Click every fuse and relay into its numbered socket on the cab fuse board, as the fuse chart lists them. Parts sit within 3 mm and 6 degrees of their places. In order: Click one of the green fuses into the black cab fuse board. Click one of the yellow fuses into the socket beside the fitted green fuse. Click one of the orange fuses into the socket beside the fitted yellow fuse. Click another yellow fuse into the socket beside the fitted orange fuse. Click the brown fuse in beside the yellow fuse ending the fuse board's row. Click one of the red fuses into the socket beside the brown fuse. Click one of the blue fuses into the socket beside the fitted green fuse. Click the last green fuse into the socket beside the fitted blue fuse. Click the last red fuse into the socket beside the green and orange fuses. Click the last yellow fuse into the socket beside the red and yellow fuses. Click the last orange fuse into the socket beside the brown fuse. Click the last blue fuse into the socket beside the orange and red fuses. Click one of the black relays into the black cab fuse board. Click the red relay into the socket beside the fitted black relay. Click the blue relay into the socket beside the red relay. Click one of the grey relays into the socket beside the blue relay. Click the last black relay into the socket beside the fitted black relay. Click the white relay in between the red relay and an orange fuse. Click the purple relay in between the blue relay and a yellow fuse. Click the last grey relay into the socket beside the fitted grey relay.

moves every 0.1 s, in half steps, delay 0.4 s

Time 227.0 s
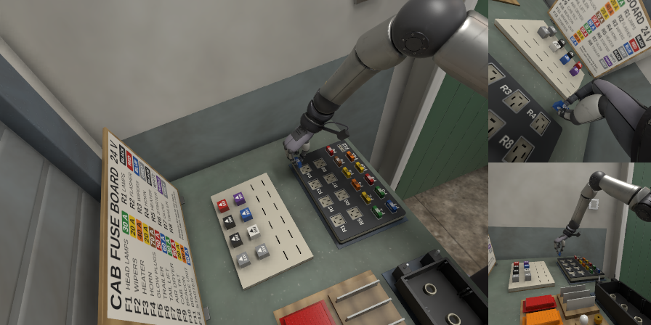C551 R511662381499600500406499466000t513530604i513547606m505538554r492535548e558559355

R595518548501502498500
R564524532
R538526518
R519522508
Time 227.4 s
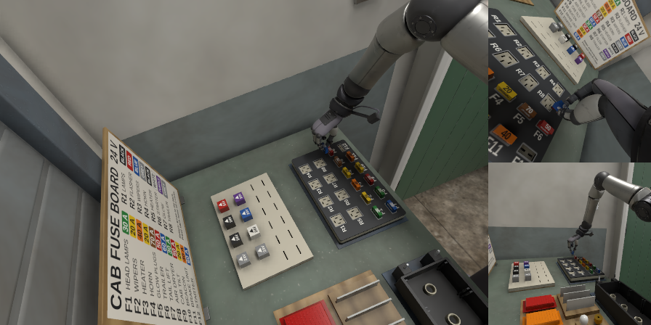C551 R532662392499600500406499467000t513530604i513547606m505538554r492535548e565558361

R506516501
hold
hold
R501500498
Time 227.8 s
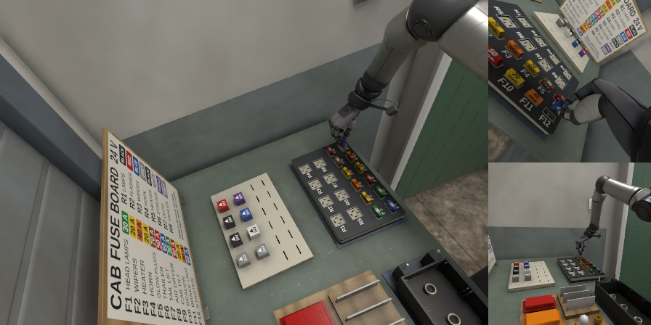C551 R544666398500600500405500468000t513530604i513547606m505538554r492535548e567562366

R501500498
hold
hold
hold
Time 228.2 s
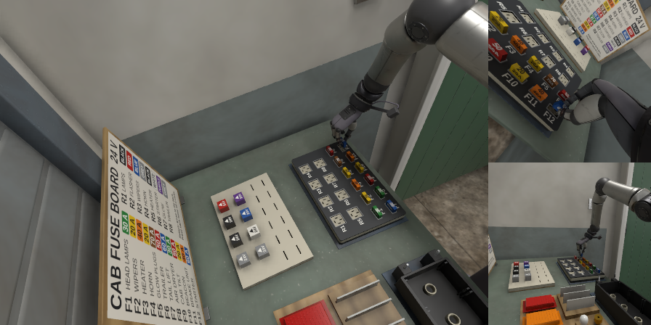C551 R545668399500600500405500468000t513530604i513547606m505538554r492535548e567563367

hold
R499500497
hold
hold
R499498497
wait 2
R501500498500504500500
R501504498500506500500
R501506498
R501510498e508508511
R501512498
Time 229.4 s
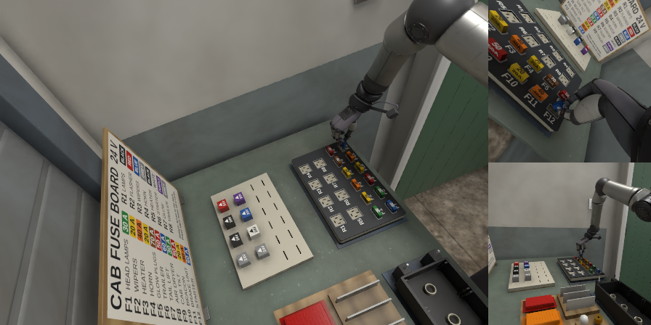C551 R545668399500600500405500468000t513530604i513547606m505538554r492535548e567564367

R501512498
hold
hold
hold
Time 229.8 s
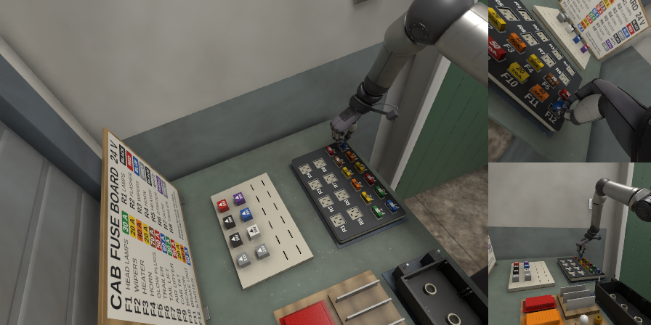C551 R545670399500600500405500470000t513530604i513547606m505538554r492535548e568564367

R501504498t501510497i502491497
R501508498t502518493i503483493
R501512498t503525489i505476488
R501518498i504476487m500500499r500500499
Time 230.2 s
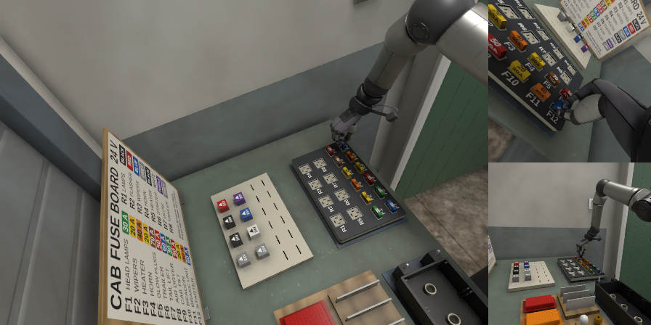C551 R545671399500600500405500470000t513530604i514547606m505538554r492535548e568565369

R501522498t503524489i504475487r500501499
R501522498
R501522498500500500500m500500499
hold
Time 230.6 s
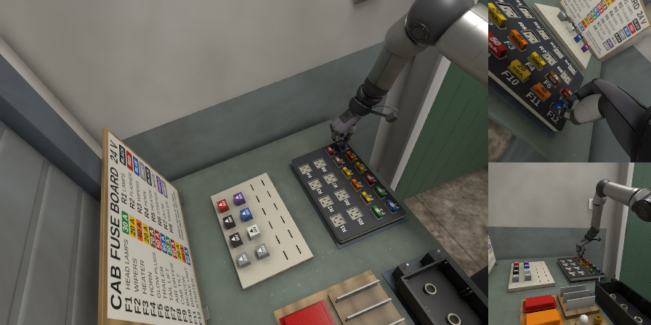C551 R545671399500600500405500470000t513531604i514546606m505538554r492535548e568565369

R500508500
R501496498
R501494498
R501492498
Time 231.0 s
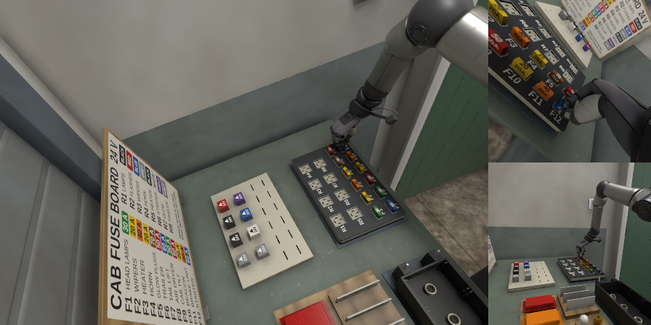C551 R545673398500600500405500470000t513531604i514546605m505538554r492536547e569567370

hold
hold
hold
R501496498t503519492i504481491
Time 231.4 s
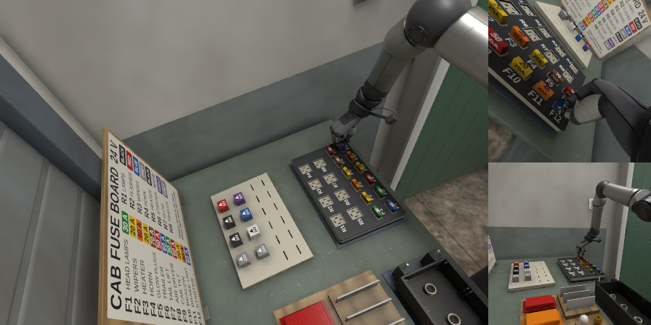C551 R545673399500600500405500470000t513531604i514546605m505538553r492536547e569567370

Rt501507498i501493498
R501488498t500499500i500501500
R499478497t500498500i500502500
R495468493t500497500i500503500
R487464486t500496500i500504500
R469470472t500496500i499506500m500500502r500498503
R448478457m500499506r500499504e490474476
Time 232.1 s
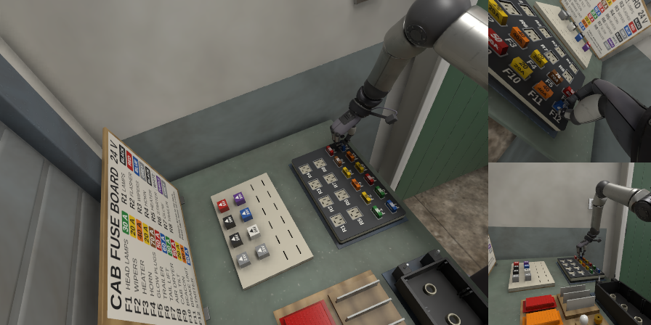C551 R545673399500600500405500470000t513530605i513547606m505538553r492536547e568566369

R426486438500498500500m500499504r500499504e487476473
R409492424t500498500i500503500m500498504r500499505e484478471
R398494414t500490500i500510500m500499503e478484468
R392496409500498500500r500499503e474490468
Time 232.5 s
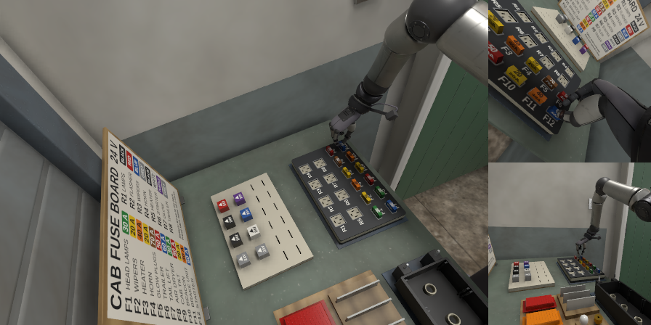C551 R543668397500600500405500470007t512526604i513552606m505538553r492536548e567562366

R389498407500498500500m500500502e471496469
R389498407500496500500m500501502e468502467
R389498407m500501502
R389498407
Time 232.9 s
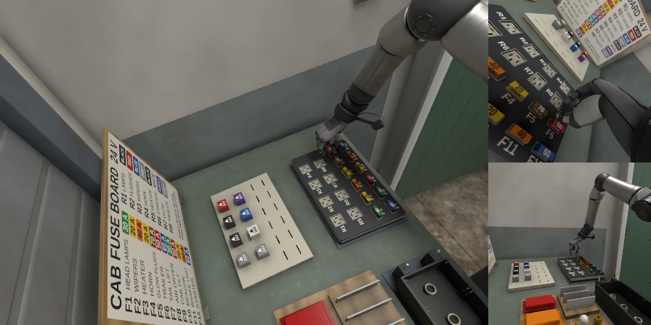C551 R530666387500600500405500470012t512522604i513558606m505535559r492534554e565559362

R390498405500498500500
R390498405
R389498407499498502500
R389498407e451532435
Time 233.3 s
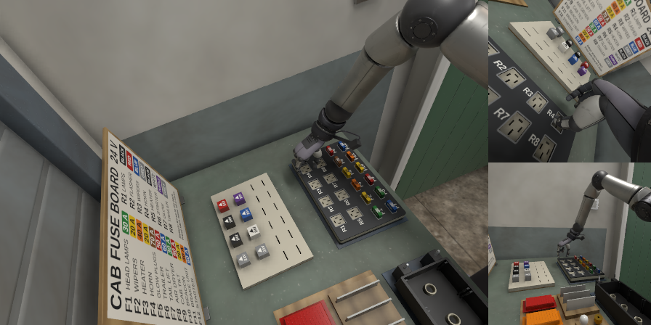C551 R515666375500600500405500468023t512515604i513564606m505536561r492534555e560558356

R389498407499496502500e450538428
R391498408e451544417
R392498409e455550415
R398498411
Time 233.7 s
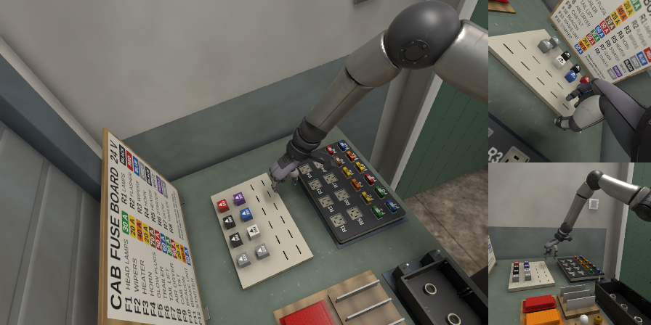C551 R495666358501600500406501467023t512515604i513564606m505536562r492534555e552561347

R411500421502498501500
R425504433
R445508450
R463510467499498502500
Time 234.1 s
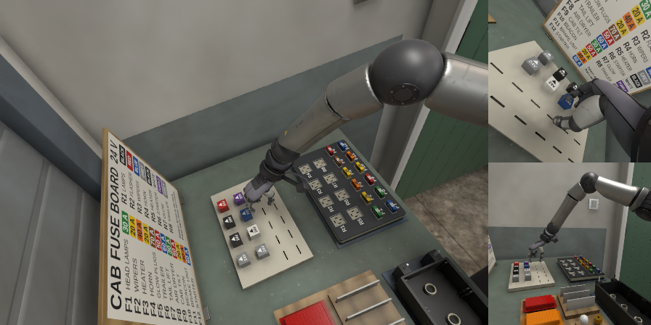C551 R477666344500600500406500466023t512515604i513564606m505536562r492534555e544568335

R481508481
R493506492
hold
hold
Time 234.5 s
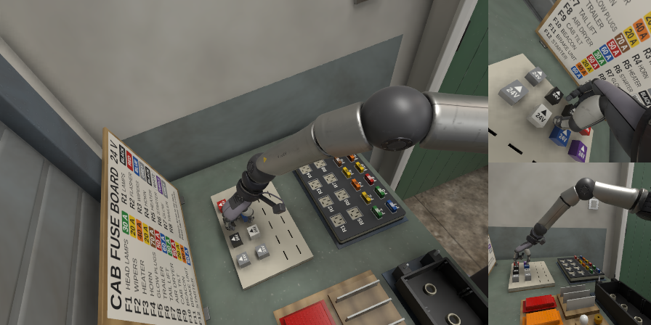C551 R464667333501600501406501465023t512515604i513564606m505536562r492534555e539577324

hold
hold
hold
R503496499
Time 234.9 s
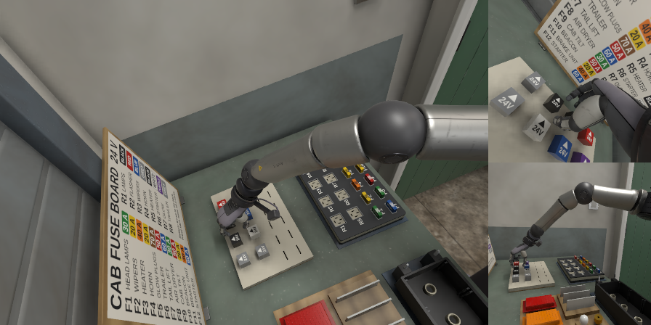C551 R461668331500600500407500464023t512515604i513564606m505536562r492534555e538580322

R504496500
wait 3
B500499500
B503491500
B507478500
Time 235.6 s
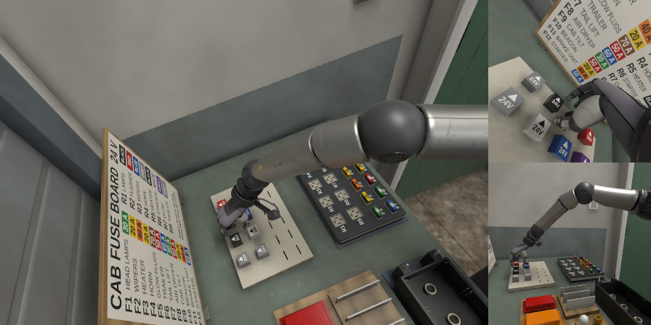C551 R461668331500600500407500464023t512515604i513564606m505536562r492534555e538580322

B509468500
B509469500
B506481500
hold
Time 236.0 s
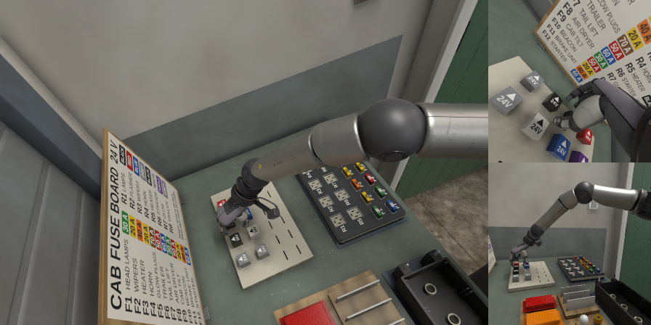C551 R460668332500600500407500464023t512515604i513564606m505536562r492534555e538580323

hold
hold
hold
hold
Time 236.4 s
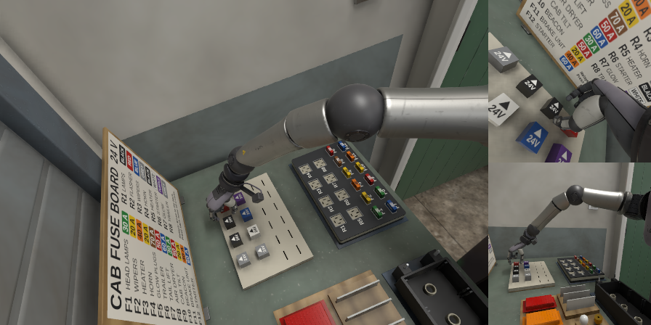C551 R453670344501600499407500464023t512515604i513564606m505536562r492534555e531580333

hold
hold
hold
hold
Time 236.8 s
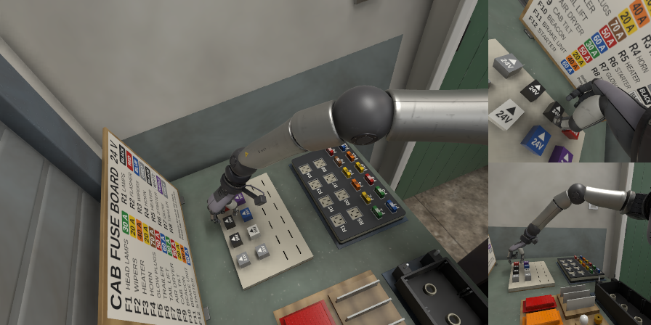C551 R454668342500600500407500464023t512515604i513564606m505536562r492534555e531580333

hold
R503510499
R504520497
R504528497
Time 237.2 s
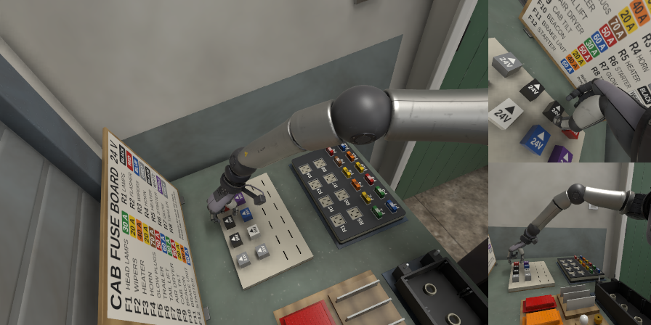C551 R454668342500600500407500464023t512515604i513564606m505536562r492534555e531580333

R501530498t500504500i500494499
R501524498t500505500
R501518498t500505500i500494500
Rt500504500i500496500
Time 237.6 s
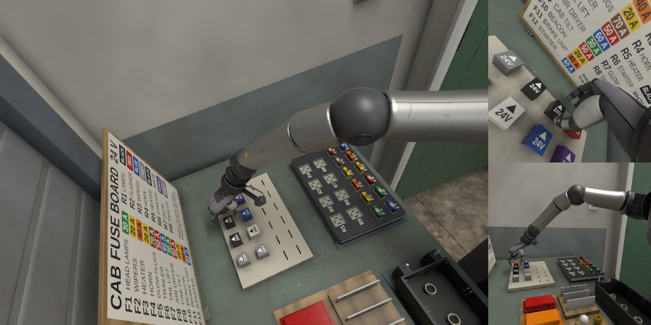C551 R454670342500600500407500464023t512515604i513564606m505536562r492534555e531581333

Rt500504500i500496500
Rt500499500i500499500
R503500499t501504499i501495499m500500499
Rt501507498i501493498m500500497r500500498
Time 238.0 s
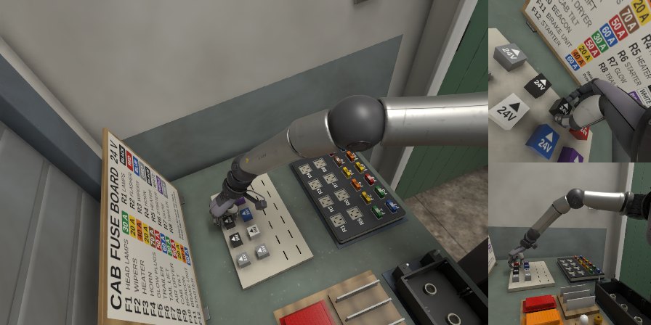C551 R454674341500600500407500464016t512519604i513559605m505536562r492534555e530585333

hold
Rt500507499i500493499m500500497r500500497
Rm500500497
Rr500500498
Ri501493498m500500497r500500498
hold
Rm500500498r500501498
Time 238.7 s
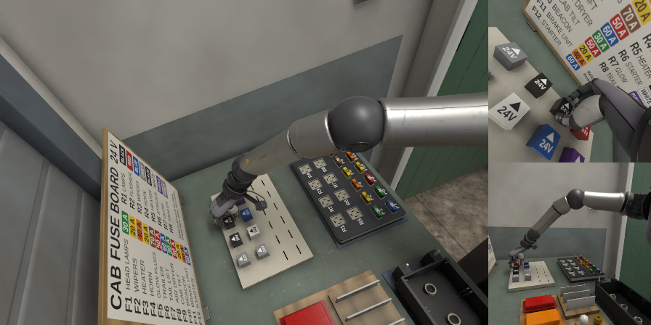C551 R454675341500600500407500464014t512520604i513557605m505537559r492534553e530586333

R503498499
R503492499
R503484499
R503474499m500501499r500501499
R504462497
R511446497
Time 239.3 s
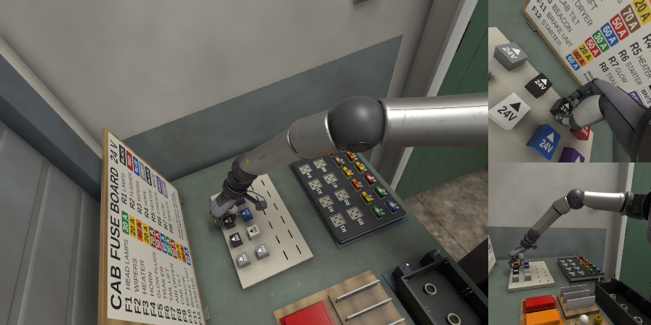C551 R454675341500600500407500464014t512520604i512557605m506537555r492535549e530585333

R524434497
R549436497
R578446494e534396525
R610466493500502500500
